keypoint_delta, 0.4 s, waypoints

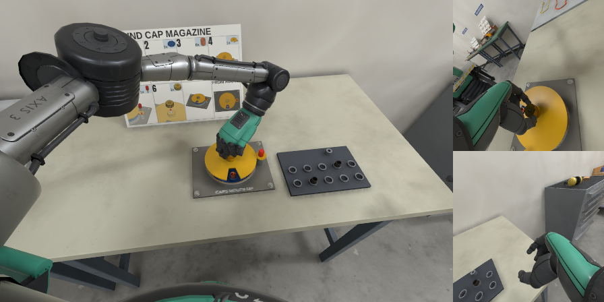R 496 384 253, -46 71 53, 75 -1 66, 25, tips 15 19 124, 15 75 126, 6 43 74, -10 40 66, -21 39 59. L 7 455 369, -1 100 0, 74 1 67, 13, tips 15 -28 124, 16 -67 125, 7 -45 63, -10 -43 56, -22 -41 51. Base. Head 13 49. Camera 532, -1 77 63, 100 1 0

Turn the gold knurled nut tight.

R500500500t500500500i500500500m500500500r500500500l501500500 L500500500492500513507501490t501503500i500497500m500500500r500500500l500500500 B500500500
